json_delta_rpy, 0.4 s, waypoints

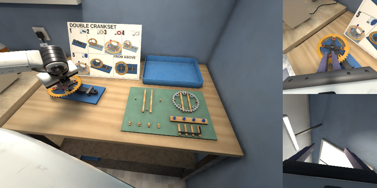R 384 -15 1883, 63 71 32, 44 2 -90, 128. L 393 548 946, 18 56 -81, 95 -31 -1, 15. Base. Head 22 48. Camera 143 30 1359, 62 26 -74, 38 -92 0

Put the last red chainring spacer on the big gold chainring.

{"right": {"position": {"x": 0.3, "y": -0.2, "z": -0.1}}, "left": {"position": {"x": 0.7, "y": -3.6, "z": -14.5}, "rotation": {"roll": 6.6, "pitch": -2.2, "yaw": -0.6}, "grip": 0.07}}
